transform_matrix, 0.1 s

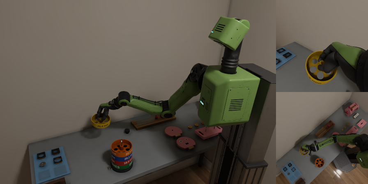R 592 -378 177, 38 12 -92, 49 -86 9, 11, tips 15 32 124, 24 55 125, 6 61 125, -10 43 56. Base. Camera 577 782 904, -17 -89 -43, -98 17 2
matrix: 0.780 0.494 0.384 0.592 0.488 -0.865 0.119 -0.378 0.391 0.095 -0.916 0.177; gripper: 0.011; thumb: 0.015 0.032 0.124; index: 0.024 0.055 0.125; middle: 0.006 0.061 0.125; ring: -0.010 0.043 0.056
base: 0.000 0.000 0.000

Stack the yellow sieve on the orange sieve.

matrix: 0.736 0.576 0.356 0.569 0.558 -0.814 0.162 -0.327 0.383 0.080 -0.920 0.192; gripper: 0.000; thumb: 0.017 0.043 0.121; index: 0.023 0.049 0.123; middle: 0.005 0.056 0.123
base: 0.000 0.000 0.001
